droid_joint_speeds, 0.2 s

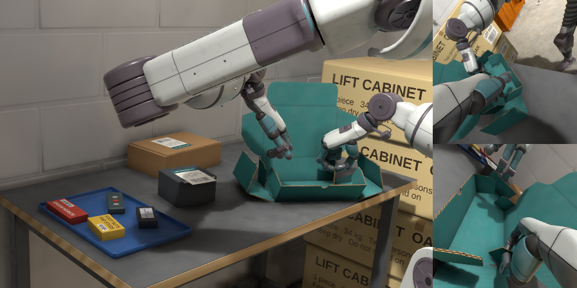R joints 29 26 -30 102 39 -65 -36, 651 -96 50, 25 -12 -96, 46 89 0, 0, tips 24 49 132, 27 67 136, 9 55 79. L joints 52 52 -57 111 70 -70 -47, 577 197 133, 21 25 -95, 1 97 25, 0, tips 83 -118 99, 33 -101 130, 7 -105 137. Torso joints 556. Base. Camera -784 747 571, 92 -29 -27, -29 -96 6

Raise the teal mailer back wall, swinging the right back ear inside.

[0.00, 0.00, 0.00, -0.01, 0.01, 0.00, -0.01, 1.00, 0.000, 0.000, 0.000, 0.000, 0.000, 0.000, 0.000, 0.000, 0.000, -0.01, 0.00, 0.00, 0.00, -0.01, 0.01, 0.00, 1.00, 0.000, 0.000, 0.000, 0.000, 0.000, 0.000, 0.000, 0.000, 0.000, 0.000, 0.000, 0.000, 0.00]
